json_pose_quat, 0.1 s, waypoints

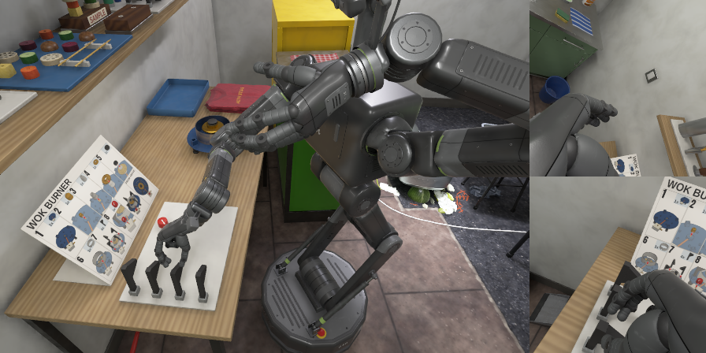R 557 63 162, 20 33 -92, 86 -51 0, 24, tips 15 28 125, 24 66 125, 6 66 125, -10 40 66, -22 39 59. L 380 218 683, 68 -72 -16, -63 -68 37, 96, tips 15 12 123, 21 -106 124, 4 -106 125, -13 -107 122, -28 -104 102. Base. Camera 527 593 901, -30 -67 -68, -91 42 -1
{"right": {"position": [0.557, 0.063, 0.162], "rotation": [0.095, -0.851, -0.487, -0.169], "gripper": 0.024, "thumb": [0.015, 0.028, 0.125], "index": [0.024, 0.066, 0.125], "middle": [0.006, 0.066, 0.125], "ring": [-0.010, 0.040, 0.066], "little": [-0.022, 0.039, 0.059]}, "left": {"position": [0.380, 0.218, 0.683], "rotation": [0.364, 0.745, -0.164, 0.535], "gripper": 0.096, "thumb": [0.015, 0.012, 0.123], "index": [0.021, -0.106, 0.124], "middle": [0.004, -0.106, 0.125], "ring": [-0.013, -0.107, 0.122], "little": [-0.028, -0.104, 0.102]}, "base": [0.000, 0.000, 0.000]}

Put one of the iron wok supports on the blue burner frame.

{"right": {"position": [0.562, 0.061, 0.122], "rotation": [0.100, -0.849, -0.492, -0.167], "gripper": 0.025}, "left": {"position": [0.380, 0.218, 0.684], "rotation": [0.363, 0.745, -0.163, 0.535]}, "base": [-0.001, 0.000, 0.000]}
